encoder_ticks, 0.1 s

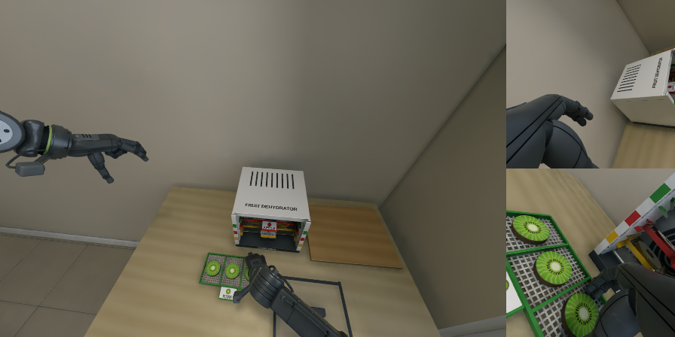R joints -1 14 -49 107 -15 -67 41, 367 -6 20, 0 0 -100, 97 22 0, 60, tips 12 3 104, 20 75 105, 6 76 105, -8 34 55, -18 33 50. L joints 92 83 -78 111 111 -56 -20, 482 297 422, 14 -15 -98, -68 70 -21, 77, tips 13 6 104, 20 -84 105, 5 -84 105, -8 -33 55, -18 -33 50. Torso joints 921. Base. Camera 136 -1 718, 74 -3 -67, -4 -100 0
2038,2211,1494,3267,1881,1290,2520,60,12,3,104,20,75,105,6,76,105,-8,34,55,-18,33,50,3097,2992,1155,3314,3312,1413,1816,77,13,6,104,20,-84,105,5,-84,105,-8,-33,55,-18,-33,50,921,0,0,2048

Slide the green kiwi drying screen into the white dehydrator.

2054,2223,1485,3329,1925,1245,2466,60,12,2,104,20,76,105,6,75,105,-8,33,55,-18,33,50,3097,2991,1155,3314,3312,1413,1816,77,13,6,104,20,-84,105,5,-84,105,-8,-34,55,-18,-33,50,921,0,0,2048
